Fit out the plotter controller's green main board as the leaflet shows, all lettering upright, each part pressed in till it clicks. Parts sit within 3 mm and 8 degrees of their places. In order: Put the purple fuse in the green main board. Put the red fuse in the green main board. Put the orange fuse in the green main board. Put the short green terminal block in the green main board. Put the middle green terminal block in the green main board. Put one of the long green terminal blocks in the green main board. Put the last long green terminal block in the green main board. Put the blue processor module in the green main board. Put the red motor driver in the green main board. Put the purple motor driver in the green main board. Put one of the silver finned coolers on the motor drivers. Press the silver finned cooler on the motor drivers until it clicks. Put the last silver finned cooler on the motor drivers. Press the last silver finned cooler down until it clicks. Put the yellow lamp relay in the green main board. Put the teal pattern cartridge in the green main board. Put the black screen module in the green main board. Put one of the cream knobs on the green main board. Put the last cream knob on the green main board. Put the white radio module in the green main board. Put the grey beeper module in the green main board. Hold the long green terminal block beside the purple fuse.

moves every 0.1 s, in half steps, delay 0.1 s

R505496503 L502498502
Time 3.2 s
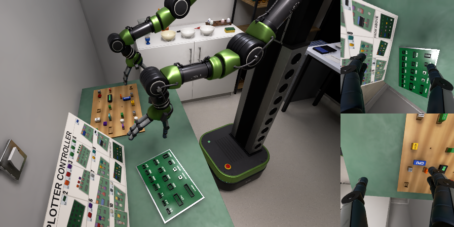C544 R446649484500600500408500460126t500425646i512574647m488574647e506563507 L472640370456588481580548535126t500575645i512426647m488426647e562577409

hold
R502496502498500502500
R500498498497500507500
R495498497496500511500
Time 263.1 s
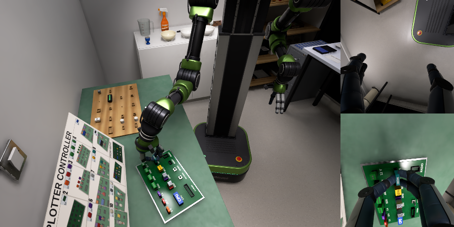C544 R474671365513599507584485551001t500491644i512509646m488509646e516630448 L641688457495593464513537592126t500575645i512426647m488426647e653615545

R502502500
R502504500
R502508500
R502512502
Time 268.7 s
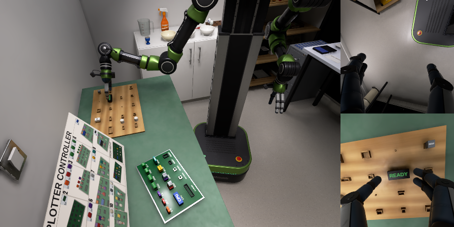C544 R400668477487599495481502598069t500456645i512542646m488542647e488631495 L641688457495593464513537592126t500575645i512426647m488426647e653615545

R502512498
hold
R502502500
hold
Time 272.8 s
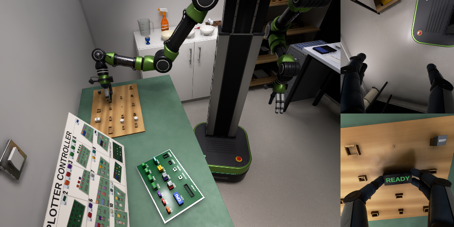C544 R400674477494600502479497598053t500466644i512536646m488536647e485630493 L641688457495593464513537592126t500575645i512426647m488426647e653615545

R561428428499512537500
R583442397496508531500
R599458376495502524500
R607472364493496516500
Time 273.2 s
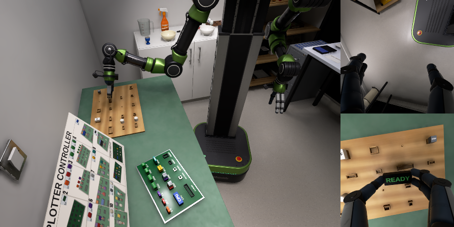C544 R407663468475597503486494599053t500466644i512536646m488536647e500637490 L641688457495593464513537592126t500575645i512426647m488426647e653615545

R608482360492490510500
R610488359491486506500
R610492357491482504500
R610494359492478502500
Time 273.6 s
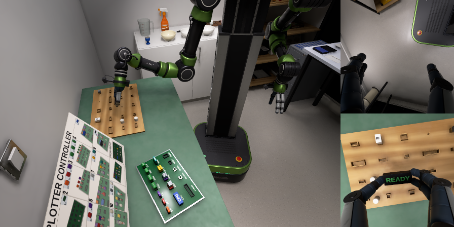C544 R424659446467594498483496599053t500466644i512536646m488536647e514641487 L641688457495593464513537592126t500575645i512426647m488426647e654615545

R608496360492476500500
R608496360491474498500
R608498358493474497500
R608498358493474495500
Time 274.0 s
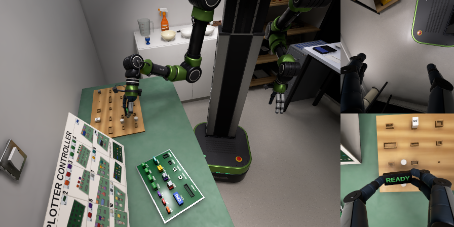C544 R441658423467594491471500596053t500466644i512536646m488536647e521643485 L641688457495593464513537592126t500575645i512426647m488426647e654615545

R608498358495474495500
R608498358494476493500
R608498358494476493500
R608502358496476493500
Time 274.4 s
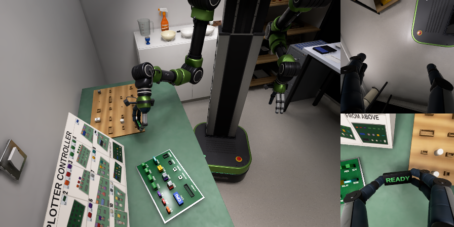C544 R458658400471594484458503591053t500466644i512536646m488536647e522642480 L641688457495593464513537592126t500575645i512426647m488426647e653615545

R607500356496478493500
R607502356500480490500
R607502356500482488500
R606502356503486487500
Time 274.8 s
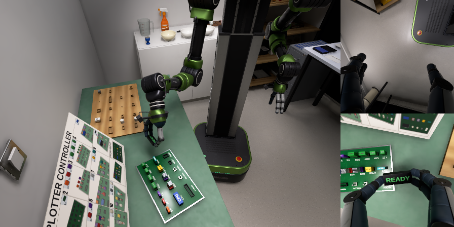C544 R476658377477595480448506585053t500466644i512536646m488536647e521640471 L641688457495593464513537592126t500575645i512426647m488426647e653615545

R606504356505490487500
R606508356507494486500
R606514358511498483500
R596524368517504482500
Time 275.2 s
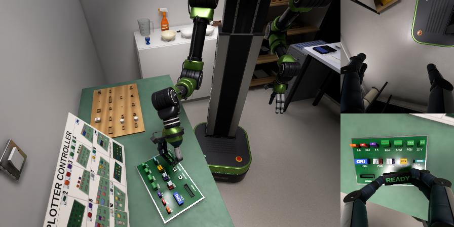C544 R493660354485597482443507582053t500466644i512536646m488536647e520634455 L641688457495593464513537592126t500575645i512426647m488426647e653615545

R579540388523510483500
R557550419527514484500
R535554450528512486500
R516546476523510491500
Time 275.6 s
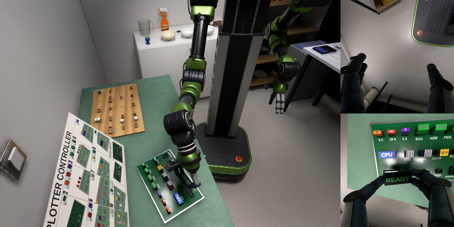C544 R507665335494600494447502585053t500466644i512536646m488536647e521624436 L641688457495593464513537592126t500575645i512426647m488426647e653615545

R505532493515506495500
R502518500
R500508502
hold
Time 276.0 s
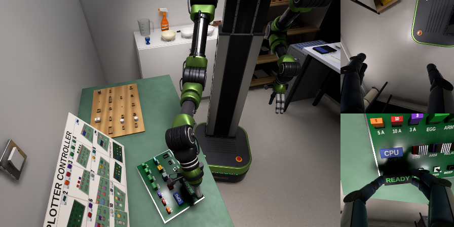C544 R509672332498600505450494587053t500466644i512536646m488536647e521617429 L641688457495593464513537592126t500575645i512426647m488426647e653615545

hold
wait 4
R499498504
hold
hold
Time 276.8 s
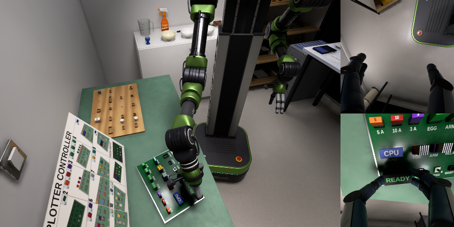C544 R509672332498600505450494587053t500466644i512536646m488536647e521617429 L641688457495593464513537592126t500575645i512426647m488426647e653615545

hold
R503502504
R505504503500498500500
R505504503
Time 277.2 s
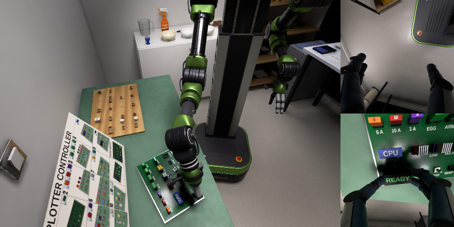C544 R509673333498600505450494587053t500466644i512536646m488536647e521617429 L641688457495593464513537592126t500575645i512426647m488426647e653615545

R503504504
hold
hold
hold
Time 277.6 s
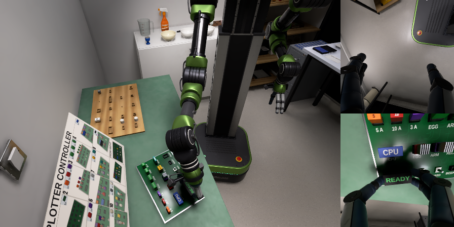C544 R509674333498600505450494586053t500466644i512536646m488536647e521617429 L641688457495593464513537592126t500575645i512426647m488426647e653615545

hold
R500502502500500498500
R502504502
R500508502
R500510502
R502514502t500536487
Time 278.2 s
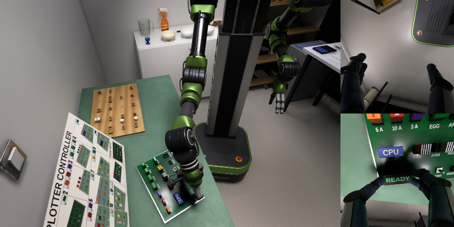C544 R509674333499600505450495586053t500466644i512536646m488536647e521617429 L641688457495593464513537592126t500575645i512426647m488426647e653615545

R502516502
R503520504
R501524504
R501526504
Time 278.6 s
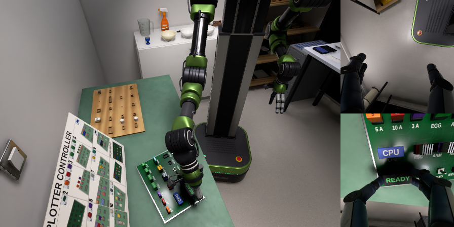C544 R509675332499600505450495586053t500466644i512536646m488536647e520617429 L642688457495593464513537592126t500575645i512426647m488426647e653615545

R501528504
hold
Rt500537486i500468491m500467491
hold
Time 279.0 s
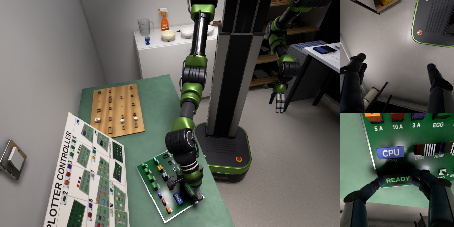C544 R509676332499600504450496586053t500466644i512536646m488536647e520617429 L642688458495593464513537592126t500575645i512426647m488426647e653615545

R500502498500500500500
hold
hold
hold
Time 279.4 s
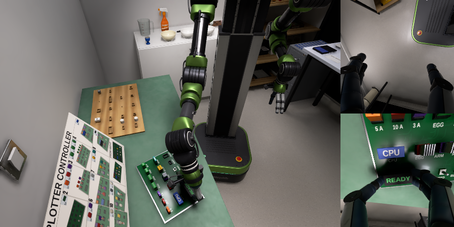C544 R509676332499600504450496586053t500467644i512537646m488537647e520617429 L642688457495593464513537592126t500575645i512426647m488426647e653615545

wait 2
R500502498t500530490i500473494m500473493
Rt500512498i500489499m500489499
Rt500499500i500501500m500501500
Rt500498500i500502500m500502500
R498502500t500497500i500502500m500502500
Rt500496500i500502500m500502500
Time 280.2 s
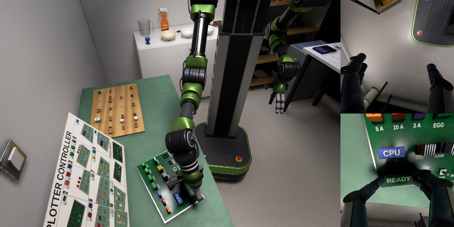C544 R510676332498600504450496586058t500465644i512539647m488540647e520617429 L642688457495593464513537592126t500575645i512426647m488426647e653615545

Ri500502500m500502500
R500496502
Rt500497500i500500499m500499500
Rt500497501i500499500m500499500
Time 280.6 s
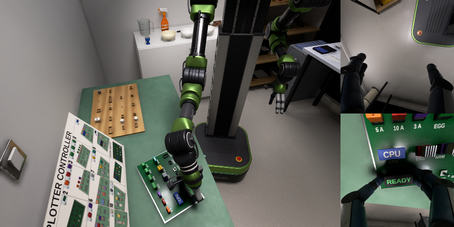C544 R509677332499600504450496586063t500461644i512541647m488542647e520617429 L641688457495593464513537592126t500575645i512426647m488426647e653615545

R502496502
hold
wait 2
R501486504492500502500
R499472506484500503500
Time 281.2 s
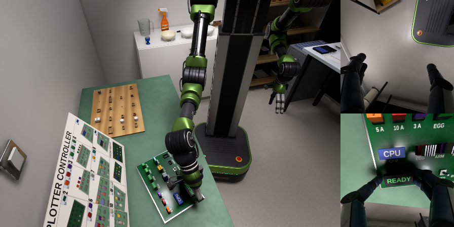C544 R509676332498600504450496586066t500458645i512541647m488541647e520617429 L641688457495593464513537592126t500575645i512426647m488426647e653615545

R493450518476502505500
R482434534473504508500
R459438571475510507500
R436452605479516506500t500504500i500496500m500496500 L500500502
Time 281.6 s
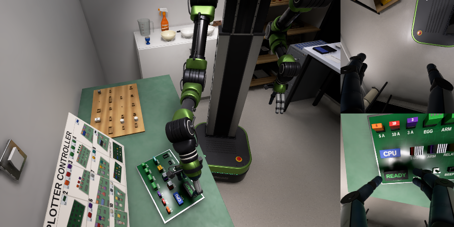C544 R508668335496600491451505587065t500458645i512541647m488541647e522624436 L641688457495593464513537592126t500575645i512426647m488426647e653615545

R417470633487522505500t500512500i500488500m500488500
R407480647493524504500t500512500i500488500m500488500
R405488654496528503500t500512500i500488500m500488500
R403494656500530502500t500512500i500488500m500487500
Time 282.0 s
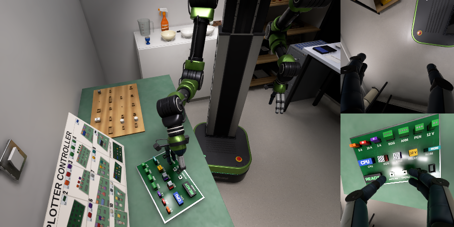C544 R495663354492598484461512591045t500469645i512531647m488531647e521635455 L641688457495593464513537592126t500575645i512426647m488426647e653615545

R403498656502532502500t500504499i500497499m500496499
R403498656504534499500t500515495i500488496m500487496
R403500656506538499500t500502500i500498500m500498500
R401500657508540498500t500513496i500489497m500489497
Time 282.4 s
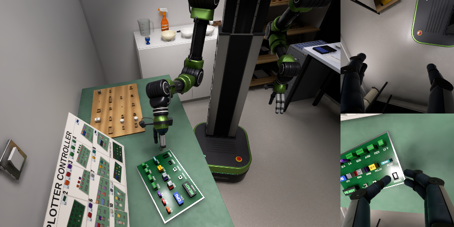C544 R479663379489598486477512597021t500481643i512520645m488519645e522640471 L641688457495593464513537592126t500575645i512426647m488426647e653615545

R401502655509542496500t500497503i500501502m500501502
R401502655509542496500t500505499i500495499m500495499
R403504654511544494500t500515494i500488496m500487496
R404506652513544491500t500496502i500502501m500503501
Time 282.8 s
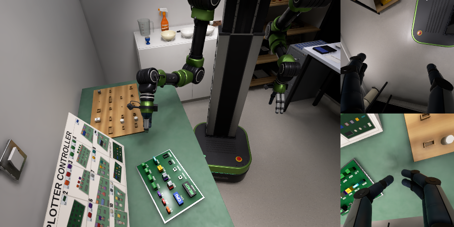C544 R463663403489599492500508600014t500485643i512516645m488515645e524643482 L641688457495593464513537592126t500575645i512426647m488426647e653615545

R410510641514542489500
R419516623514538487500
R437526592515530485500t500495501m500504501
R458534564517522482500
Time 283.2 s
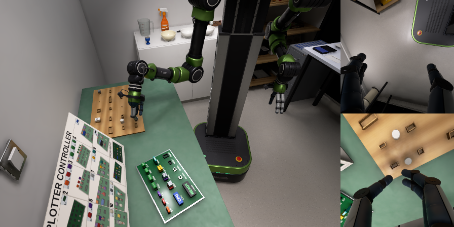C544 R449665425494600500522501598020t500481646i512518646m488518646e523643485 L641688457495593464513537592126t500575645i512426647m488426647e653615545

R477532535513512485500
R489524518
hold
R500506502
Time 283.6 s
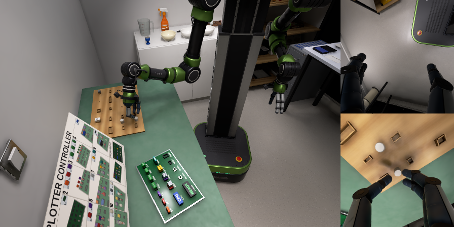C544 R445669431502600507529493596022t500480645i512519646m488519646e519642484 L641688457495593464513537592126t500575645i512426647m488426647e653615545

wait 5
R502500500
hold
hold
R502510500
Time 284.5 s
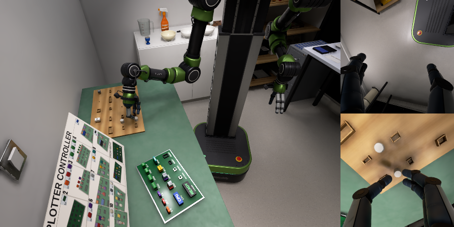C544 R445670431502600507529493595022t500480645i512519646m488519646e519642484 L641688457495593464513537592126t500575645i512426647m488426647e653615545

R502520502
R502528502
R500530502t500504500i500497500m500496500
R500524500i500496500m500495500
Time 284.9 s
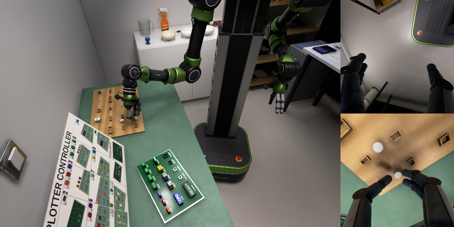C544 R445673431503600507529493595022t500480645i512519646m488519646e520642485 L641688457495593464513537592126t500575645i512426647m488426647e653615545

R500518500t500504500i500496500
Rt500504500i500496500m500495500
Rt500499500i500496500m500501500
Rt500506498i500496499m500495498
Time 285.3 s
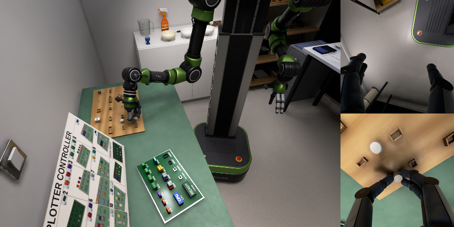C544 R445676431502600507529493595014t500484645i512515646m488515647e521643485 L641688457495593464513537592126t500575645i512426647m488426647e653615545

Rt500520490i500485494m500484493
R500502500t500531482i500477488m500475488
Rt500524487i500482491m500480491
Rt500522489i500481492m500479491
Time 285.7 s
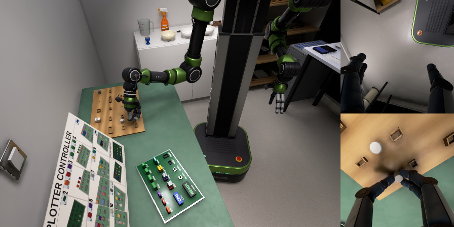C544 R445676431502600507529493595010t500487644i512513646m488514646e521643485 L641688457495593464513537592126t500575645i512426647m488426647e653615545

hold
hold
R502484502497500505500
R504466499494498511500
R510440490492488520500
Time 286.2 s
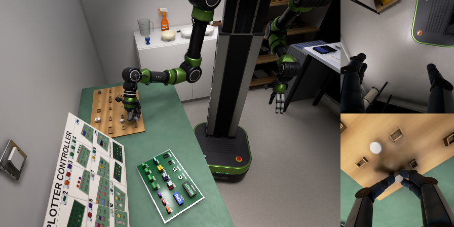C544 R445676431502600507529493595009t500487643i512513646m488514646e521643485 L641688457495593464513537592126t500575645i512426647m488426647e653615545

R522424477491476524500
R542422447493456528500
R561432418497440527500
R578450390501428524500
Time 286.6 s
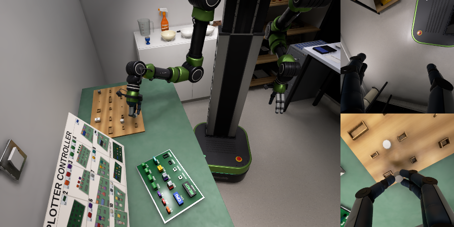C544 R447666428489599502518500598009t500487643i512513646m488514646e524643487 L641688457495593464513537592126t500575645i512426647m488426647e653615545

R589468374502422520500t500524487i500478489m500476488
R593480365503422516500t500527485i500476488m500473487
R596488360505424513500t500530482i500473486m500471485
R598492360504426511500
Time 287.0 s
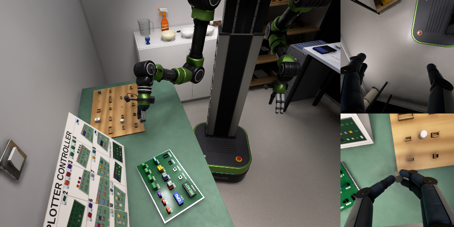C544 R460659409477597496478499598009t500487643i512513646m488514646e524643483 L641688457495593464513537592126t500575645i512426647m488426647e653615545

R598494360504428509500
R598498360506428507500i500474486
R598500358505430505500
R598502358509432504500
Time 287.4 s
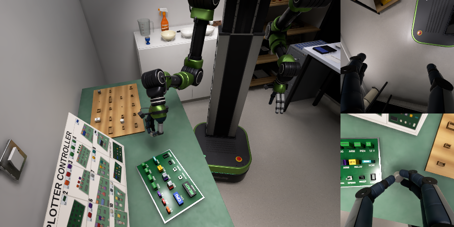C544 R475658386474596489441493581009t500487643i512513646m488513646e521641472 L641688457495593464513537592126t500575645i512426647m488426647e653615545

R596504358509432502500
R594510361512432500500
R591518367518432496500
R579530386523438493500
